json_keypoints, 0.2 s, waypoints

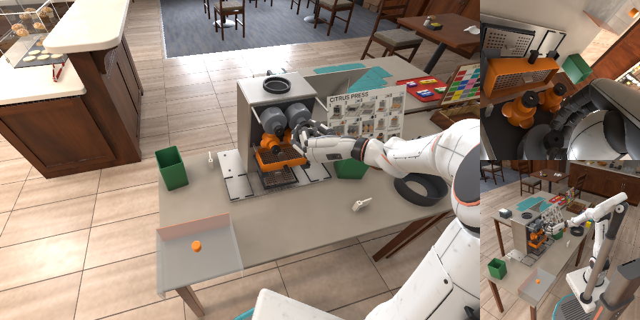R 664 178 323, 82 57 -1, -49 70 -52, 23, tips 20 44 177, 35 90 178, 9 87 177, -14 59 81, -31 59 73. Base. Camera 16 183 827, 63 23 -74, 34 -94 0
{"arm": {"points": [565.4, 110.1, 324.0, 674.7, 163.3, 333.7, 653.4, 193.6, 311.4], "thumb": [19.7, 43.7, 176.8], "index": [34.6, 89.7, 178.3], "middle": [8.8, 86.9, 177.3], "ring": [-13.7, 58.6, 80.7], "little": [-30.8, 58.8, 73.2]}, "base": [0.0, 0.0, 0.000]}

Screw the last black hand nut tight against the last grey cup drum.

{"arm": {"points": [566.0, 109.1, 319.0, 671.6, 167.7, 321.2, 655.2, 190.6, 318.8], "thumb": [25.0, 76.2, 165.7], "index": [31.4, 73.3, 172.6], "middle": [8.4, 75.3, 172.3], "ring": [-14.7, 60.4, 79.9], "little": [-30.5, 59.3, 72.1]}, "base": [0.0, 0.1, 0.000]}
